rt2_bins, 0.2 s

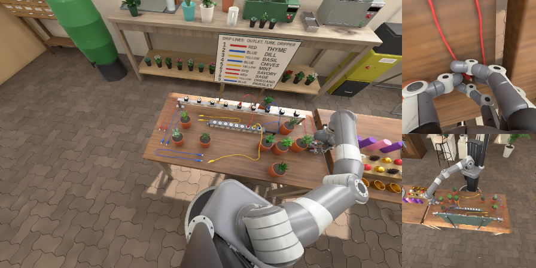R 730 -229 10, -11 -18 -98, 16 -97 16, 23, tips 0 -25 158, 30 -24 149, 0 22 160, -30 -18 166. Base. Head 35 61. Camera -6 194 857, 40 28 -87, 57 -82 0

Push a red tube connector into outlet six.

0 128 128 128 128 128 128 216 128 129 128 128 128 126 128 128 128 128 128 128 128 128 128 128 128
